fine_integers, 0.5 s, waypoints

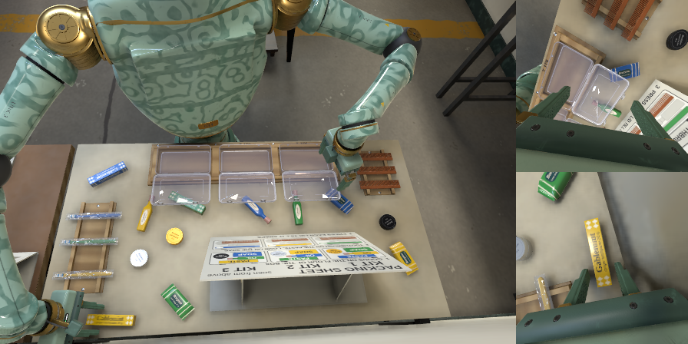R 552 -403 11, 13 36 -92, 94 -34 0, 45. L 393 286 129, 0 0 -100, 100 0 0, 110. Base. Camera 685 -81 883, -41 20 -89, 33 94 6
55156,-40287,1095,-23554,-16555,-4666,4548,39313,28559,12859,22258,22151,27,11000,0,0,0

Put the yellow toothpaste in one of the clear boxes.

55081,-40260,2691,-23491,-16676,-4650,1248,39305,28562,12852,22257,22150,23,11000,-1,3,0
